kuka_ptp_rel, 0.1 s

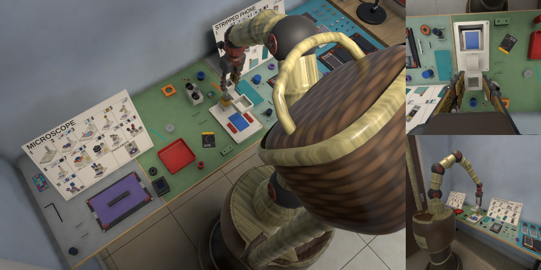R joints 32 13 30 96 0 40 159, 493 -286 995, 1 0 -100, 19 98 0, 41. Torso joints 277. Base. Camera 42 404 2092, 29 -35 -89, -73 -68 3

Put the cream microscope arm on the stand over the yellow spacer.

PTP_REL {A1 0.02, A2 0.02, A3 0.09, A4 0.07, A5 0.00, A6 -0.16, A7 -0.02}
GRIP(31.9)
